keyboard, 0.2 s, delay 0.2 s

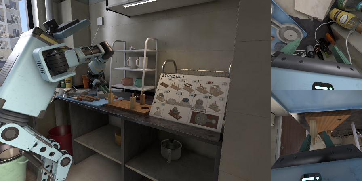R -227 257 1243, 63 61 -48, 50 14 85, 40. L -704 82 1713, 17 91 38, -14 -36 92, 110. Base. Camera 363, 0 19 98, 100 -1 0

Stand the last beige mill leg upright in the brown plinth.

R> d1 f1 w13 k1 q4 j7
